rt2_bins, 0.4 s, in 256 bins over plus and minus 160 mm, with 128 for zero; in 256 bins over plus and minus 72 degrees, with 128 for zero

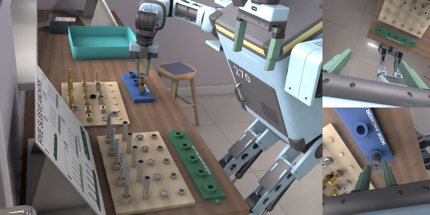R 374 -341 116, 0 0 -100, -92 39 0, 27. L 368 278 419, 0 0 -100, 0 -100 0, 110. Base. Camera 907 907 689, -40 -79 -47, -91 41 9

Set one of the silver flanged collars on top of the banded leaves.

0 128 128 123 128 128 128 254 128 128 128 128 128 128 0 128 128 128
